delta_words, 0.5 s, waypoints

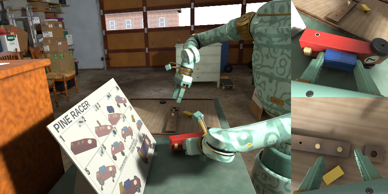R 130 340 1041, -33 94 -6, -18 0 98, 56. L 143 393 684, -13 48 86, 99 1 15, 54. Base. Camera 1175, -2 30 95, 100 6 0

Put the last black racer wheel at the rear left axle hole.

R left 50 down 38 away 200 tipnear 1 cw 21 L down 2 tipnear 1 tipleft 1 close 10 B500500500
